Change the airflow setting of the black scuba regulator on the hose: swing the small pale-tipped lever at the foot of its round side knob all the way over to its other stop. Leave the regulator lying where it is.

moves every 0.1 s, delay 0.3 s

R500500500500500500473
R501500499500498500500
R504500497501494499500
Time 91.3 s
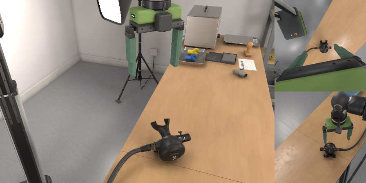C532 R512569388500600500590500543110e487502388

R507500494502489499500
R510500491503484498500
R512500489503480498500
R513500488503478498500
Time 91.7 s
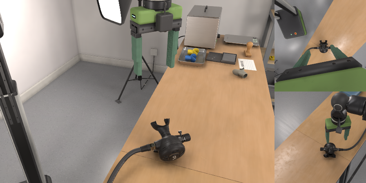C532 R513569387500600501589500546083e488502388

R513499487503477498500
R513499488504477497500
R513499487504477497500
R513499487504477497500
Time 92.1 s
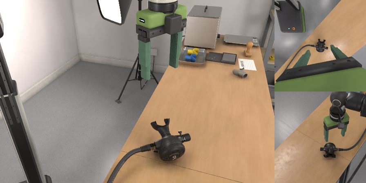C532 R516569384502600504577496564083e490502383

R514499487503477498500
R514499488503477498500
R513499488503477498500
R513499488504477497500
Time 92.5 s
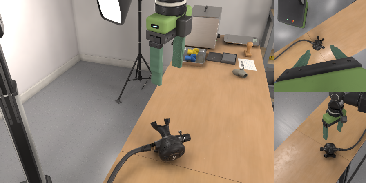C532 R521569380503600509558491581083e493502377

R513498488504477497500
R513498487504478497500
R512499488503480498500
R510499491503483498500
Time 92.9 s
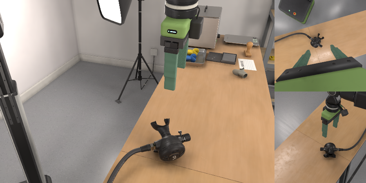C532 R524569376503599513538487591083e498502371

R507499493502488499500
hold
hold
hold
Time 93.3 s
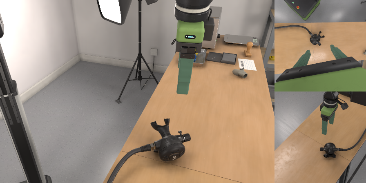C532 R528568373502598518514482597083e502502366

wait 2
R500502500
R500506500e499506501
R500512500e499512501
R500519500e499519501
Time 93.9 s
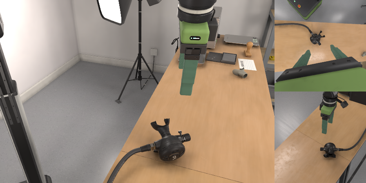C532 R529568372501598519510481598083e504502364

R500526500e499524502
R500533500e499528503
R500537500e499530503
R500536500e499530502
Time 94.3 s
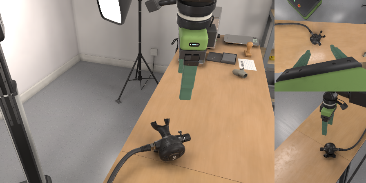C532 R529572372501598518510481598083e504505364

R500537500e499530502
R500536500e499530501
R500537500e499530501
R500537499e499530501
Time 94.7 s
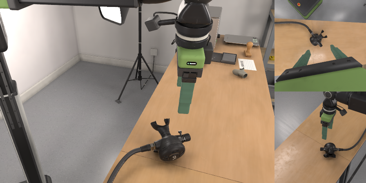C532 R529582372501598518510482598083e504515365

R500536499e499530500
R500537499e499530500
R500537500e499531501
R500537500e499531501
